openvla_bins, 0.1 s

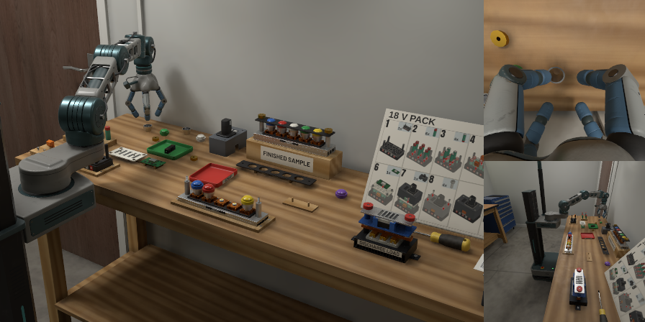R -364 -185 2454, 0 92 39, -18 -39 90, 61, tips 0 -40 158, 39 0 157, 0 40 158, -40 0 157. Base. Camera 875, 0 -92 -40

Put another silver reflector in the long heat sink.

128 128 128 128 128 128 96 128 128 128 128 128 128 128 128 128 128 128 128 128 128 128
